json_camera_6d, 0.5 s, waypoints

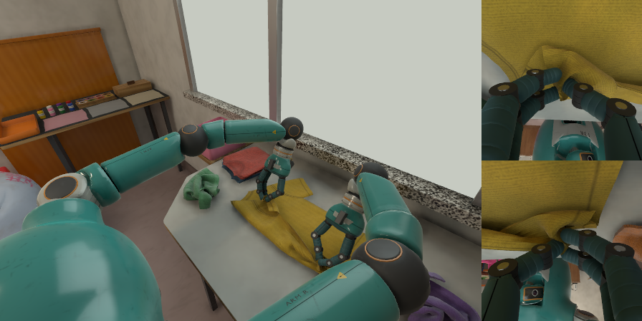R 203 245 603, -47 88 10, 63 41 -66, 0, tips 0 -6 142, 12 7 145, -12 6 144. L 85 120 794, -29 92 26, 64 39 -66, 0, tips 0 8 143, 12 -8 145, -12 -7 145. Base. Camera 598, -8 -83 -56
{"right": {"position": [0.203, 0.245, 0.603], "rotation": [0.620, 0.249, 0.744, 0.629, 0.409, -0.661], "gripper": 0.000, "thumb": [0.000, -0.006, 0.142], "index": [0.012, 0.007, 0.145], "middle": [-0.012, 0.006, 0.144]}, "left": {"position": [0.085, 0.120, 0.794], "rotation": [0.711, 0.028, 0.703, 0.639, 0.392, -0.662], "gripper": 0.000, "thumb": [0.000, 0.008, 0.143], "index": [0.012, -0.008, 0.145], "middle": [-0.012, -0.007, 0.145]}, "base": [0.000, 0.000, 0.000]}

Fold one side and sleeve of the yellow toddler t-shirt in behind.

{"right": {"position": [0.201, 0.243, 0.600], "rotation": [0.631, 0.225, 0.743, 0.630, 0.411, -0.659], "gripper": 0.001, "thumb": [0.000, 0.010, 0.133], "index": [0.012, -0.007, 0.138], "middle": [-0.012, -0.007, 0.138]}, "left": {"position": [0.080, 0.114, 0.786], "rotation": [0.715, 0.018, 0.699, 0.639, 0.390, -0.664], "gripper": 0.000, "thumb": [0.000, -0.010, 0.133], "index": [0.012, 0.008, 0.138], "middle": [-0.012, 0.007, 0.139]}, "base": [0.000, 0.000, 0.000]}
